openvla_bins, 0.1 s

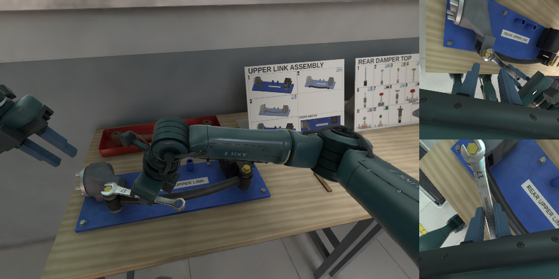R -148 132 488, -40 64 66, 27 -61 75, 17. L -307 33 430, 40 61 68, 87 -48 -8, 32. Base. Head -11 39. Camera 537, 0 -78 -63

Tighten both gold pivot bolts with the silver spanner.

129 125 131 128 122 124 0 128 128 128 128 128 128 74 128 128 128 128 128
